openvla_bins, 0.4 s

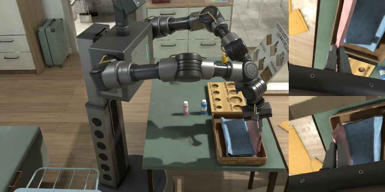R 488 141 1365, 27 81 53, -96 18 22, 5. L 506 18 1543, 28 81 52, -96 18 22, 4. Base. Camera 1081, -6 -83 -56

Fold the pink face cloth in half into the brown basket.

121 139 136 127 130 123 9 121 139 136 127 131 123 3 128 128 128
